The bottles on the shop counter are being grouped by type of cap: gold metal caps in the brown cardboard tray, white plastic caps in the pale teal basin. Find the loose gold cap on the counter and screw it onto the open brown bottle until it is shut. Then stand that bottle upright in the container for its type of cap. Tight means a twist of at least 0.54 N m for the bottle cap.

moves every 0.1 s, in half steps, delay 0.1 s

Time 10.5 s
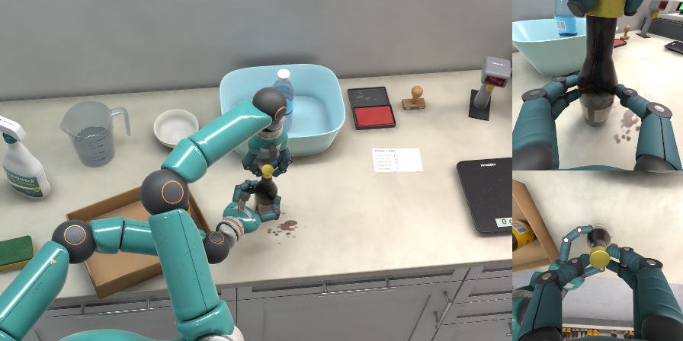C555 R518861506500600500596500527020t500482645i512520646m488519646e467805452 L518886505550531581585500447047t500532645i512468646m488468646e416852452

hold
hold
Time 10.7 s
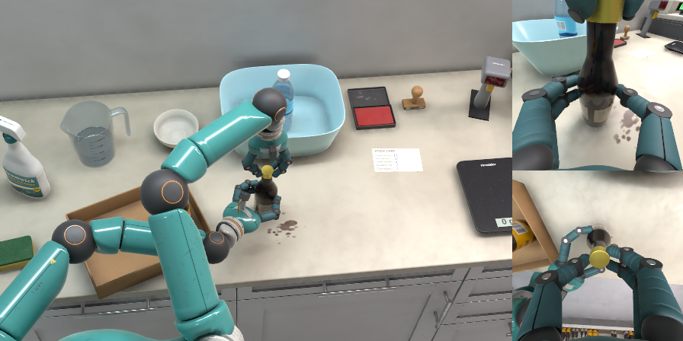C555 R518862506500600500596500527020t500482645i512520646m488518646e467806452 L518886505550531581585500447047t500532645i512468646m488468646e416852452

R500500500500512500500t500517493i500486495m500488495
R500502500500532500500t500518492i500485494m500487495
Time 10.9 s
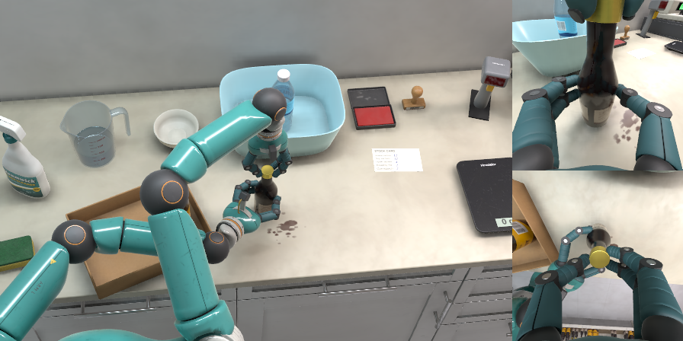C555 R518861506500600500597500526020t500482645i512520646m488518646e467806452 L518886505550531581585500447047t500532645i512468646m488468646e416852452

R500504500500554500500t500519492i500484494m500486495
R501506502500574500500
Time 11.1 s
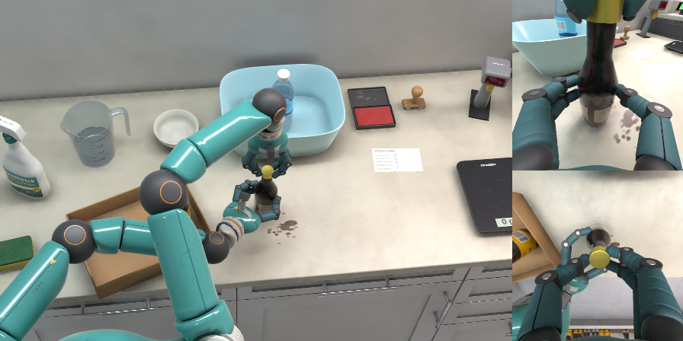C555 R518862506500600500599500511019t500482645i512519646m488518646e467806453 L518886505550531581585500447047t500532645i512468646m488468646e416852452

R501508502500584500500t500520491i500484494m500486495
R501506502500588500500
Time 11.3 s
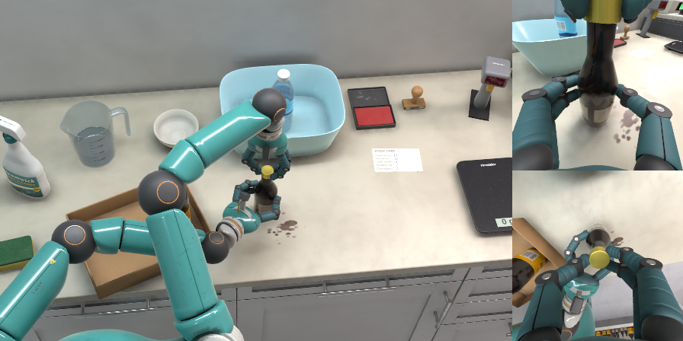C555 R518862506500600500598500481019t500482645i512519646m488518646e466809454 L518886505550531581585500447047t500532645i512468646m488468646e416852452

R501506502500590500500
R503506503500590500500
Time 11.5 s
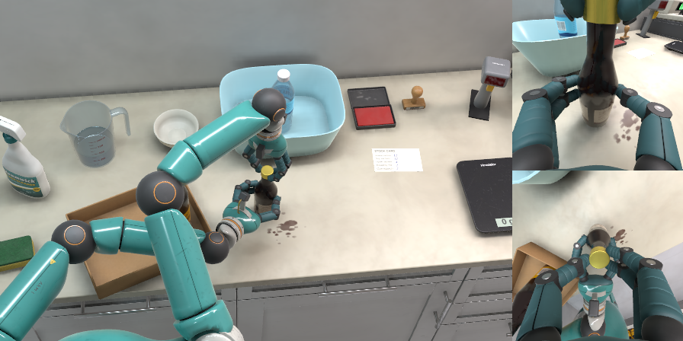C555 R518862507500600500587500450019t500482645i512519646m488518646e464811455 L518886505550531581585500447047t500532645i512468646m488468646e416852452

R503506503500590500500
R502506501500588500500
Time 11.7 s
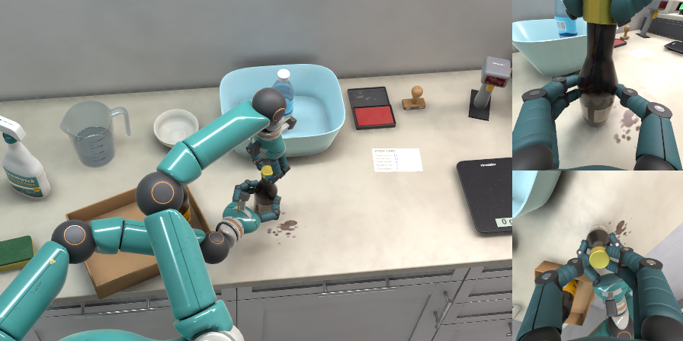C555 R518862507500600500566500424019t500482645i512519646m488518646e464814457 L518886505550531581585500447047t500532645i512468646m488468646e416852452

R502506501500588500500
R502504501500590500500
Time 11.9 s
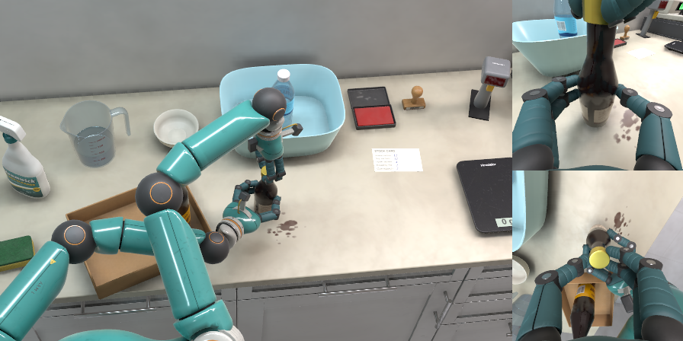C555 R518862507500600500530500404019t500482645i512519646m488518646e463817458 L518886505550531581585501447047t500532645i512468646m488468646e416852452

R504504501500590500500
R504504501500588500500
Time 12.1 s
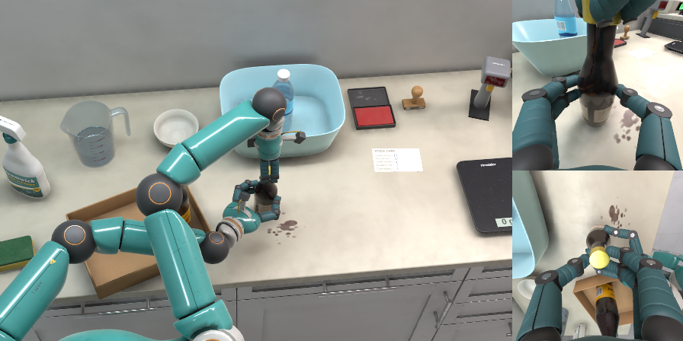C555 R518862507500600500505500400019t500482645i512519646m488518646e463819459 L518886505550531581585501447047t500532645i512468646m488468646e416852452

R504506501500588500500
R504506501500590500500
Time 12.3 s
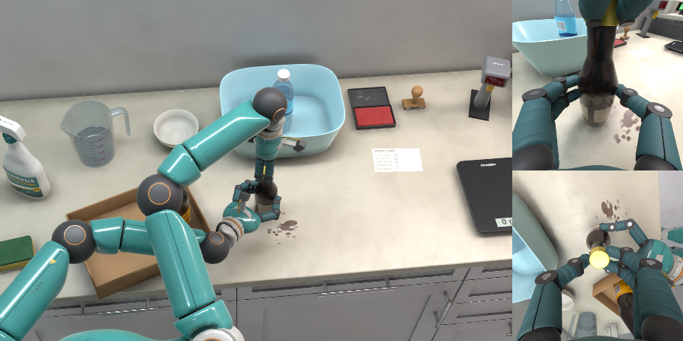C555 R519862507500600500464500407019t500482645i512519646m488518646e463822461 L518886505550531581585501447047t500532645i512468646m488468646e416852452

R504504499500590500500
R504504499500590500500
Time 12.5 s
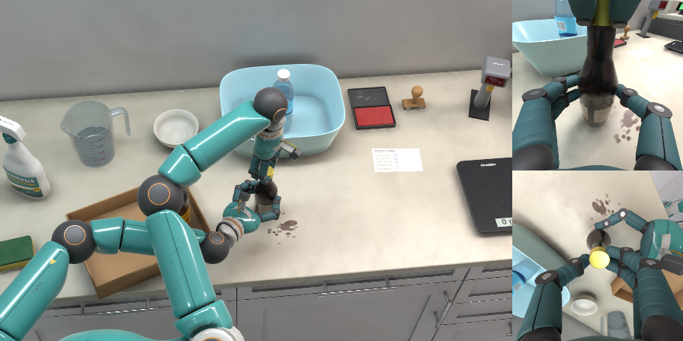C555 R519862507500600500435500424019t500482645i512519646m488518646e463824462 L518886505550531581585501447047t500532645i512468646m488468646e416852452

R504504499500590500500
R504504499500588500500
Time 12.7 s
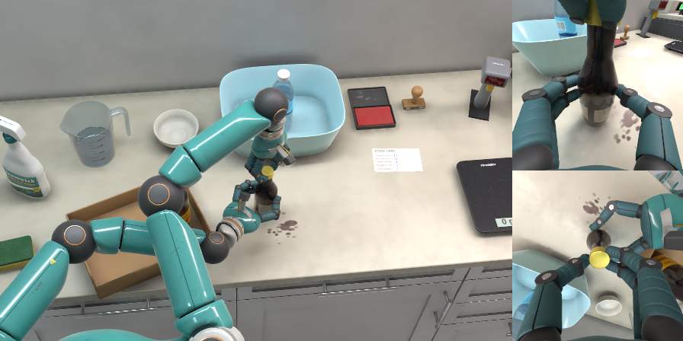C555 R519862507500600500418500443019t500482645i512519646m488518646e463825462 L518886505550531581585501447047t500532645i512468646m488468646e416852452

R503506497500588500500
R503504497500590500500
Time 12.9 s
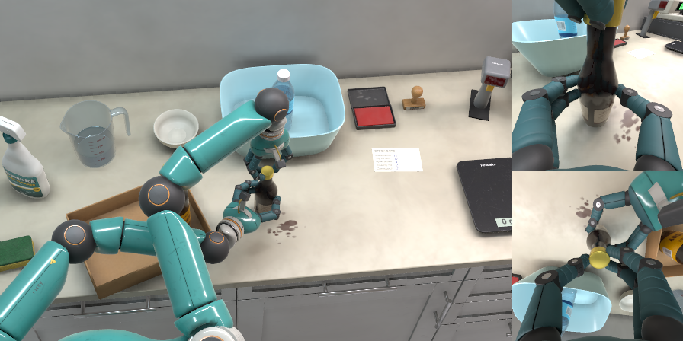C555 R519862507500600500404500472019t500482645i512519646m488518646e463826463 L518886505550531581585501447047t500532645i512468646m488468646e416852452

R501504498500590500500
R503504497500588500500
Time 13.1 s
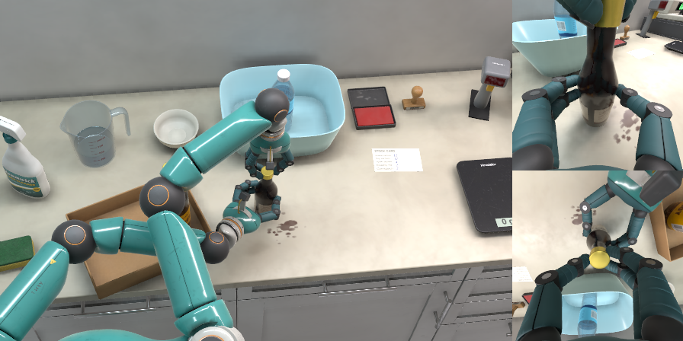C555 R519862507500600500400500506019t500482645i512519646m488518646e464828463 L518886505550531581585501447047t500532645i512468646m488468646e416852452

R501504498500588500500
R501506498500588500500
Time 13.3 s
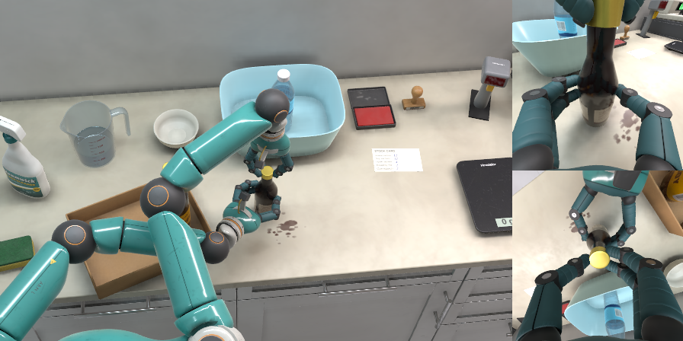C555 R519862507500600500407500537019t500482645i512519646m488518646e464830464 L518886505550531581585500447047t500532645i512468646m488468646e416852452

R501504498500576500500
R501504498498560501500
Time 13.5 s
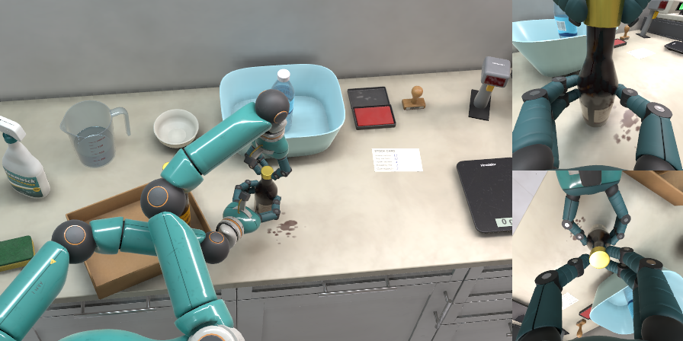C555 R519862507500600501428499569019t500482645i512519646m488518646e464832465 L518886505550531581585500447047t500532645i512468646m488468646e416852452

R501506498498548501500
R501504498499540498500
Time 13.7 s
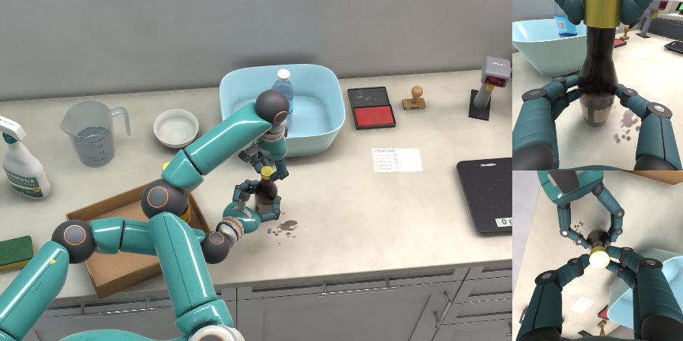C555 R519862506500600500438500579019t500482645i512519646m488518646e464832465 L518886505550531581585500447047t500532645i512468646m488468646e416852452

R501504498499538498500
R502506499500538500500
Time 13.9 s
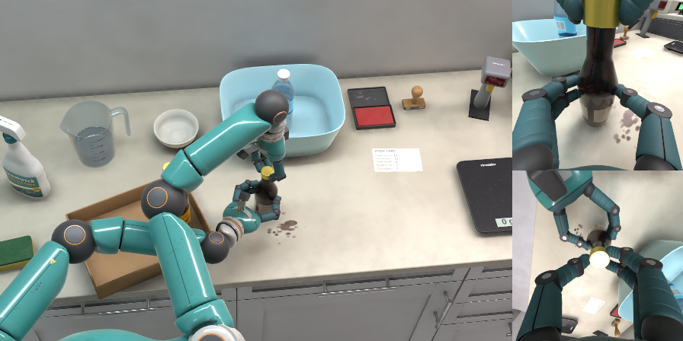C555 R519862506500600500450500586019t500482645i512519646m488518646e464833465 L518886505551531581585500447047t500532645i512468646m488468646e416852452

R500500500500492500500 L500500500500500500500
hold
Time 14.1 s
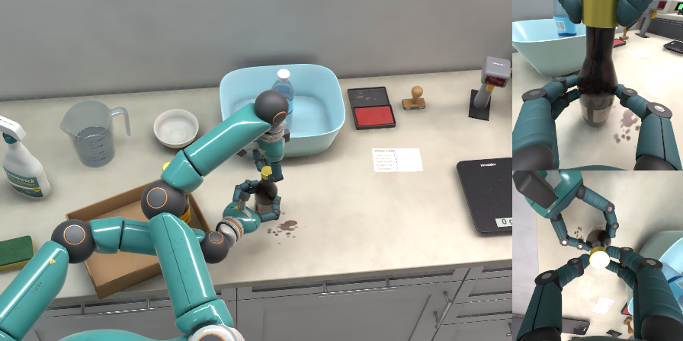C555 R519862506500600501453500588019t500482645i512519646m488518646e463833465 L518886505551531580584500446047t500531644i512467646m488468646e416852452

hold
hold
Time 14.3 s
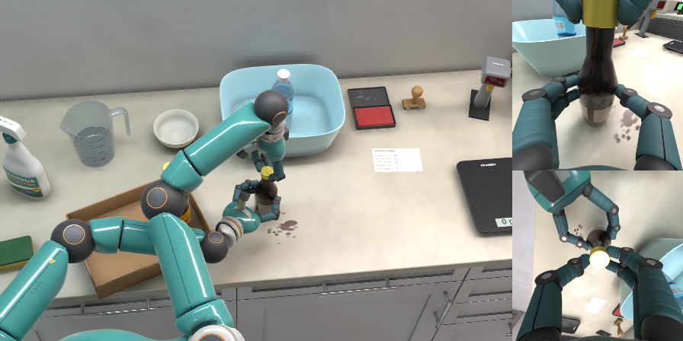C555 R519862506500600501449500586019t500482645i512519646m488518646e463833465 L518886505551531580584500446047t500531644i512467646m488468646e415852452

hold
Rt500514495i500488497m500490497 Lt500469488
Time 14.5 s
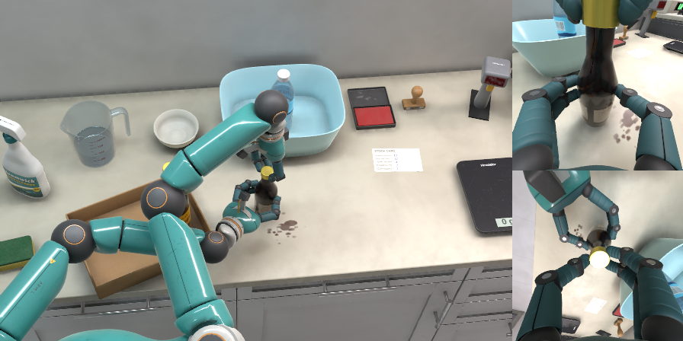C555 R519862506500600501450500586019t500482645i512519646m488518646e463833465 L518886505551531580584500446047t500531644i512467646m488468646e416852452

Rt500504498i500496499m500497499 Lt500469489i500526493m500527492
Rt500499500i500501500m500501500
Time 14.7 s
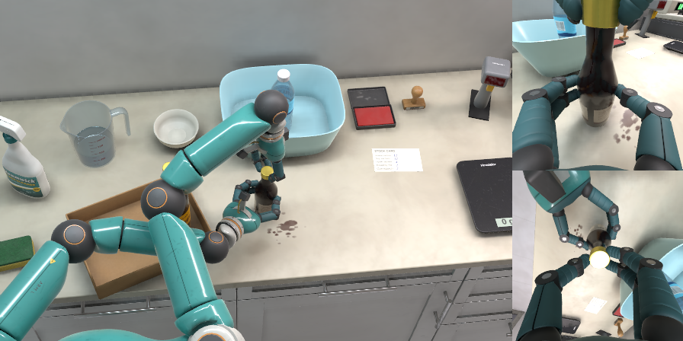C555 R519862506500600501450500586020t500482645i512520646m488518646e463833465 L518886505551531580584500446047t500531644i512468646m488468646e416852452

Rt500498500i500502500m500502500 Lt500471490i500525493m500526492
Rt500497500i500503500m500503500
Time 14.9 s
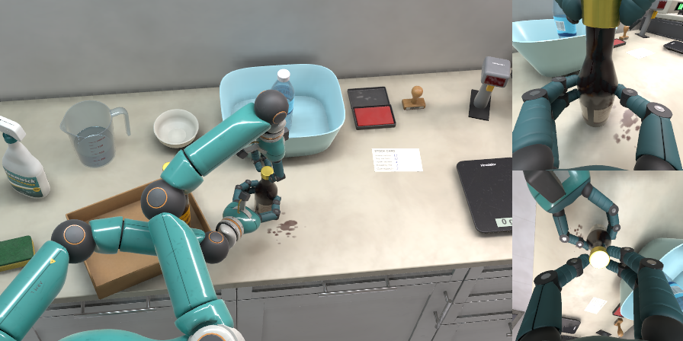C555 R519862506500600501450500586022t500481645i512521646m488519646e463833465 L518886505551531580584500446047t500531645i512467646m488468646e416852452

Lm500525492
Li500524493
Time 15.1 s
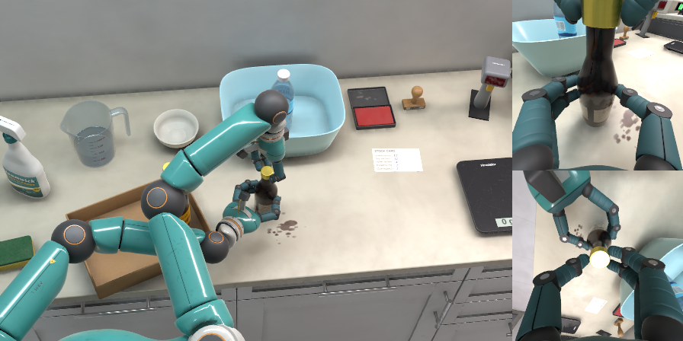C555 R519862506500600501450500586026t500479645i512523646m488521646e463833465 L518886505551531581585500447047t500532645i512467646m488468646e416852452

Rm500501500 Li500524494
R500498500
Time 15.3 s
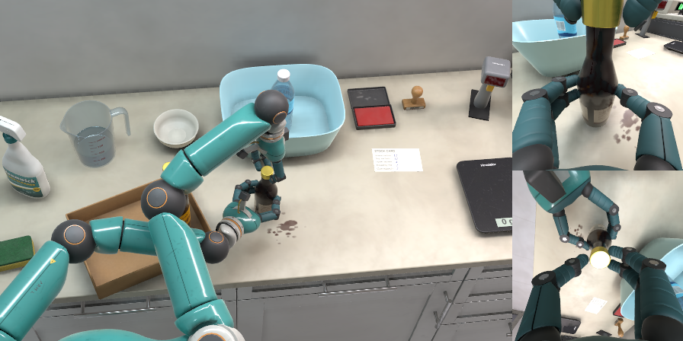C555 R519862506500600500450500587027t500478645i512523646m488522646e463833465 L518886505551531581585500447047t500532645i512467646m488468646e416852452

R498492501e499488496 L500502500
R498486501t500499500e498482494 L500504500
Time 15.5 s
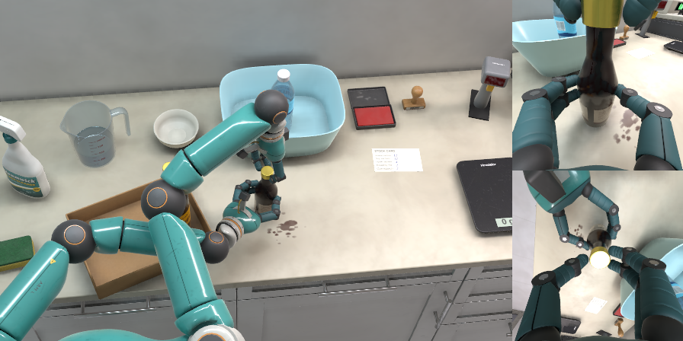C555 R519862506500600500450500587028t500478645i512523646m488522646e463833465 L518886505551531581585500447047t500531645i512467646m488468646e416852452

R498486501t500498500i500499500e500478492 L500506500
R498488501t500504500i500496500m500496500e497478490
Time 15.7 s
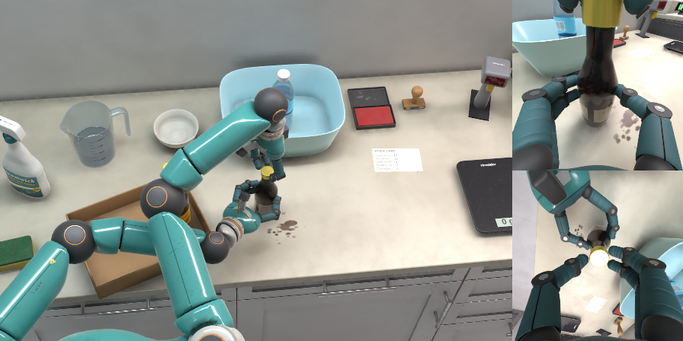C555 R519860506500600500450500586028t500478645i512523646m488522646e463831465 L518886505551530581585501447047t500532645i512467647m488468646e416852452

R498492501e498482492
R500496500i500496500e498488494
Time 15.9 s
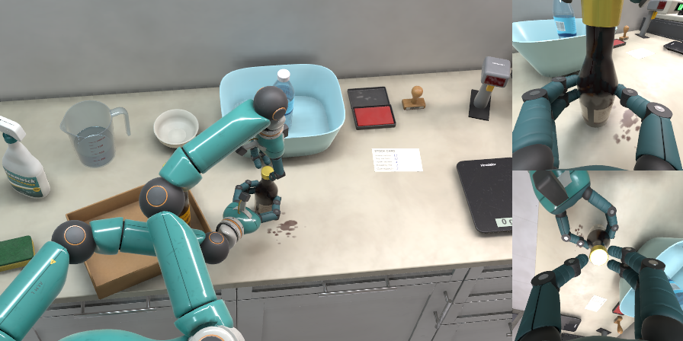C555 R518859506500600500450500587023t500480645i512521646m488520646e463828463 L518886505551530581585501447047t500532645i512467646m488468646e416852452

Rt500504500i500496500m500496500
Rt500504500i500496500
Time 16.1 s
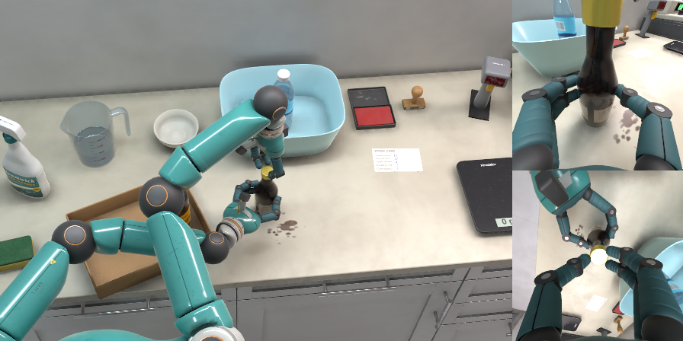C555 R519859506500600500450500587020t500482645i512519646m488518646e463827463 L518886505551530581585501447047t500532645i512467646m488468646e416852452

Rt500504500i500496500m500496500
Rt500504500i500496500m500496500
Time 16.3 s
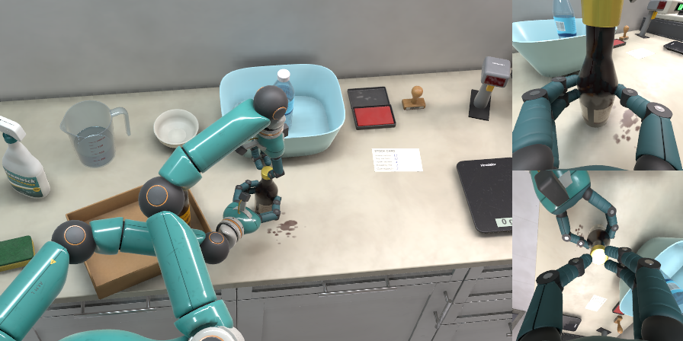C555 R519859506500600501450500587016t500484645i512517646m488517646e463827463 L518886505551530581585501447047t500532645i512467647m488468646e416852452

Rt500504500i500496500m500501500
Rt500504500i500501500m500501500
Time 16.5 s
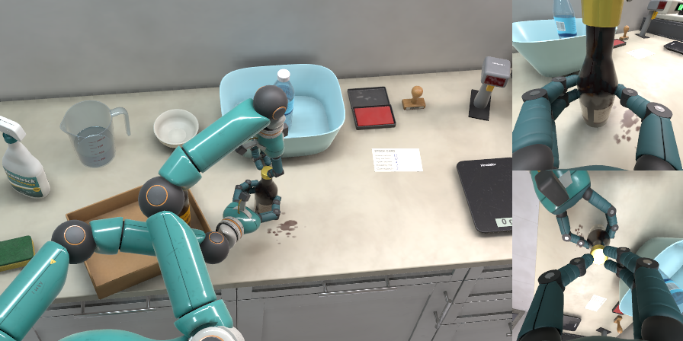C555 R519859506500600501450500586013t500486645i512516647m488517647e463827463 L518886505551530581585501447047t500532645i512467646m488468646e416852452

Rt500504500i500501500
Rt500504500
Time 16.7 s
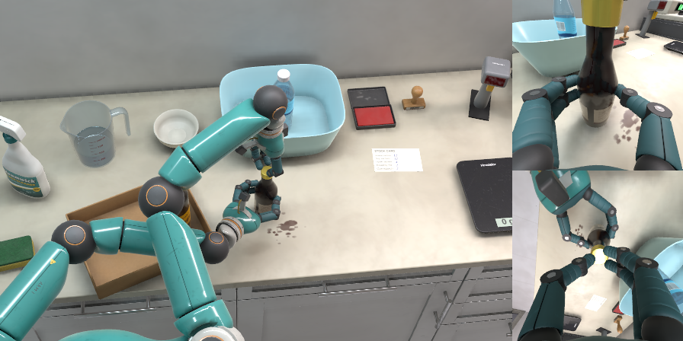C555 R519859506500600501450500586012t500488645i512516647m488518647e463827463 L518886505551530581585501447047t500531645i512467647m488468646e416852452

Rt500504500
Rt500500499i500499500m500499500 L500506500
